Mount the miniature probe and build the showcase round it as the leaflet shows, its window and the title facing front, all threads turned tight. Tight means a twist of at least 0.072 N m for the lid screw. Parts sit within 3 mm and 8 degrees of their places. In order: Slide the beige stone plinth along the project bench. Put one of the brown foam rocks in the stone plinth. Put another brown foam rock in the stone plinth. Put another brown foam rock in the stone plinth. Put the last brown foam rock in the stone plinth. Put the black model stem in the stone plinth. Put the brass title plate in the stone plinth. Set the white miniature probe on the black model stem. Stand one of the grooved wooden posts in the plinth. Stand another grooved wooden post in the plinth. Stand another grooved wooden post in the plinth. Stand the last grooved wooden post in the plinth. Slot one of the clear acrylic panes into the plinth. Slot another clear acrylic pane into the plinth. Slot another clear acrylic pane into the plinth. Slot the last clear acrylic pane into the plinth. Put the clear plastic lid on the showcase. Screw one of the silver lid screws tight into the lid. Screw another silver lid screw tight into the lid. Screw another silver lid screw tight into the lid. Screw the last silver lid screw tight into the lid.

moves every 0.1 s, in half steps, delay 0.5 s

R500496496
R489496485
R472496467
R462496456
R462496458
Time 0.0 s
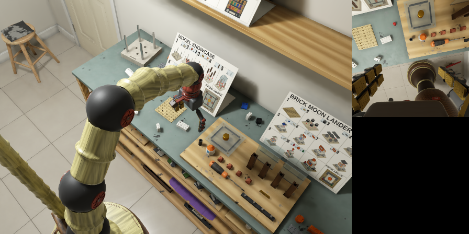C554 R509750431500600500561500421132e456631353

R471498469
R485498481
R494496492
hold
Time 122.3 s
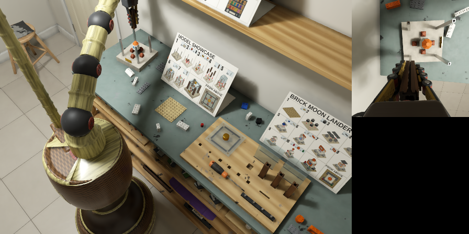C554 R429769628500600500442500418023e410698523

R498508494
hold
hold
hold
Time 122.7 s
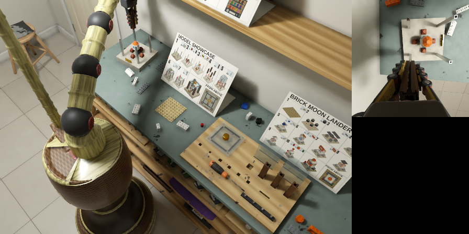C554 R428771628500600501442501418023e409698523

hold
R500522494
R498550494
R498578494
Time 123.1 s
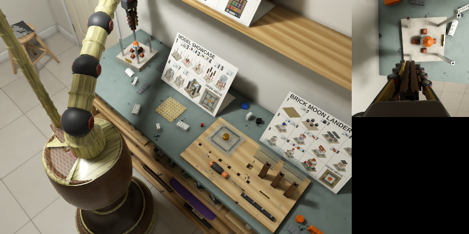C554 R428773628500600500442501418023e409698523

R498582494
R500588494
R500584494
R500572494
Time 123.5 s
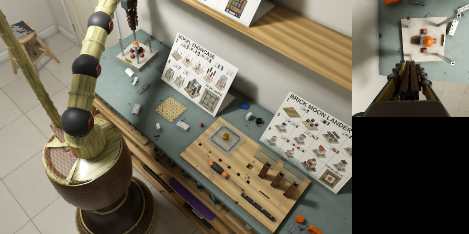C554 R428776628500600501442501418023e409699523

R498552494
R498524494
hold
hold
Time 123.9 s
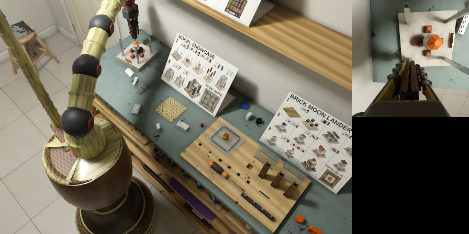C554 R428794628500600500442500418023e410706525

R500500494500500500512
hold
hold
hold
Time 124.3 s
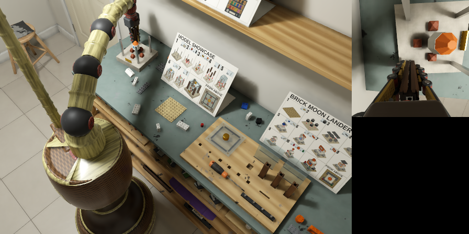C554 R428803628500600501442501418023e410708526

hold
hold
R498492496
hold
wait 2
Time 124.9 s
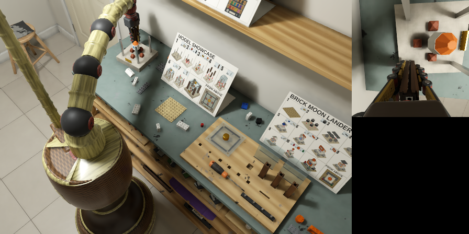C554 R428804628500600500442501418028e410709526

R500478496
R500454496
R500418496
R498396494500500500505
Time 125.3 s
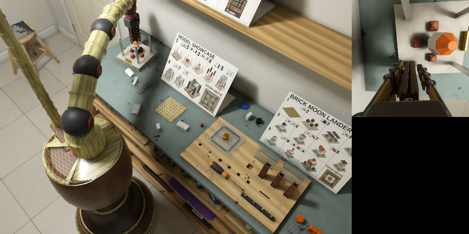C554 R428804628500600501442501418035e410708526

R498382496
R500388490
R516408467
R535434438
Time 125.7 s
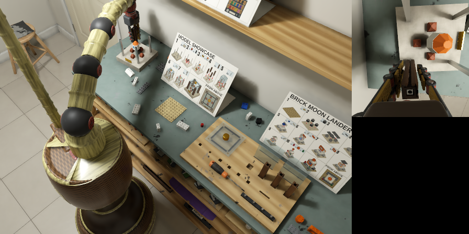C554 R428796628500600501442501418035e410705525

R554460406
R565476391500502500500
R572486383
R578490381498502500500
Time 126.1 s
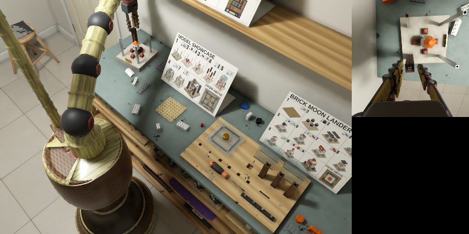C554 R429774626501600501442501418040e410694521

R582494380498502500500
R582496380498502500500
R582494378498502500500
R582494378
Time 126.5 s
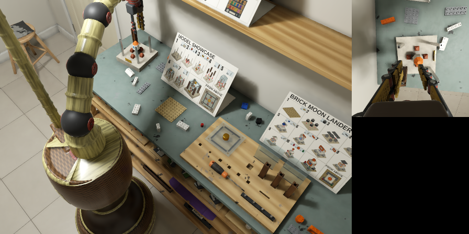C554 R442769605500600502442502419040e414673505

R584494380498502498500
R584496380498504498500
R584496382
R584496380498502500500
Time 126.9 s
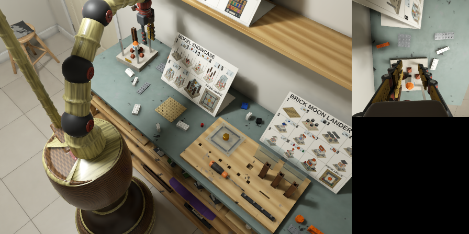C554 R459768580500600501441501419040e420661488

R586494382498502500500
R586496380
R584498380498502498500
R586496382498504498500
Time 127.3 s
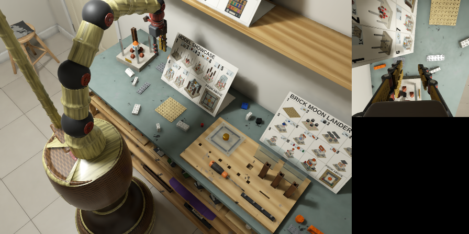C554 R476768555500600501439501421040e425653473

R586494382
R586496382496502500500
R588498382
R588498382498502498500
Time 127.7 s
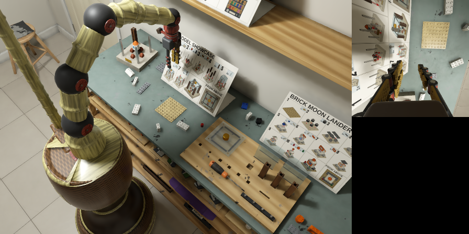C554 R493768531500600501438501421040e429650461

R588496382498504498500
R588496382
R588496382
R588498382498502500500
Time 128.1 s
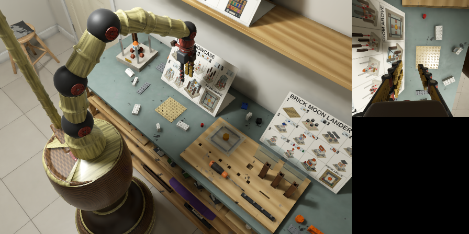C554 R511768507500600501437500423040e435649452

R590498382
R588500382498502498500
R588500384498504498500
R588498384
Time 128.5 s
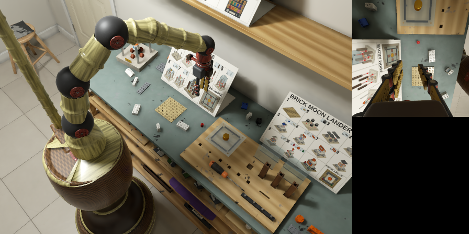C554 R529768482500600501435500424040e443650444

R588498384498502498500
R588500384
R589500386498502498500
R587502386
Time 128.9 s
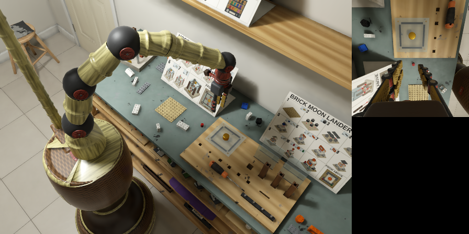C554 R547769458499600501434500425040e454655436

R587504386498502498500
R587508386
R587514388498502498500
R583520392
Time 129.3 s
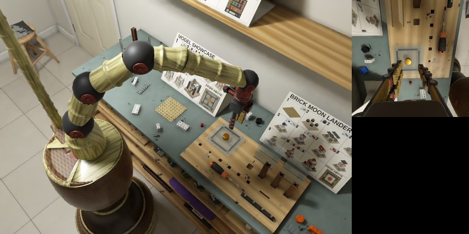C554 R565769433499600501433500426040e467663426

R566532415498502498500
R545542444
R521538473
R506524492
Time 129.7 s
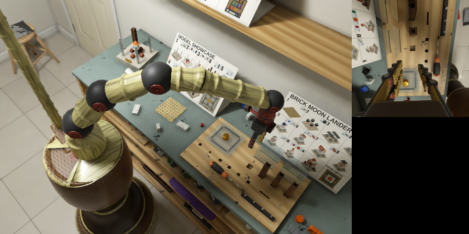C554 R584771409499600501432500427040e482677416

R498508502
R496500502498500498500
hold
hold
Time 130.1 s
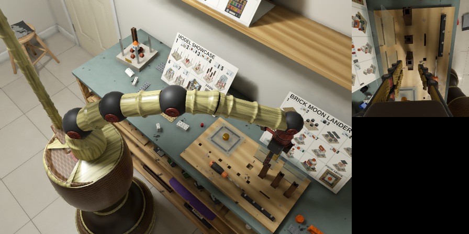C554 R594780396499600501431500427040e491693409

hold
hold
R496494504
R494494506
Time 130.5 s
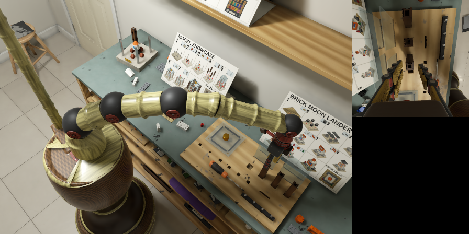C554 R594781396500600500431500427040e491693409

R494496508
hold
hold
R496496500
hold
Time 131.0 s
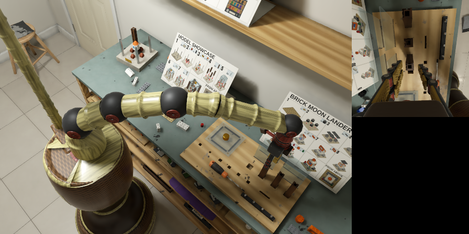C554 R595781396500600500431500427040e491693409

R494502500
R494522502
R494548502
R496572502
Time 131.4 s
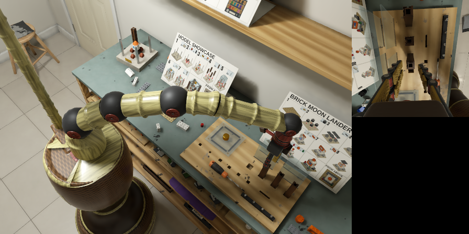C554 R594781397500600500431500427040e491692410

R498584500
R498584500
R496578500
R494560500
R496540500500500498471
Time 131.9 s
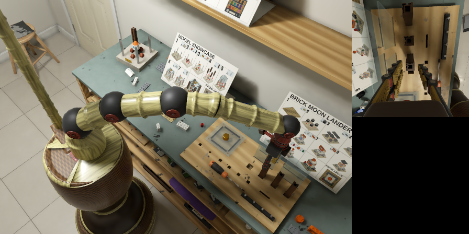C554 R594788397500600500431499427040e492696410

R496518500
hold
hold
hold
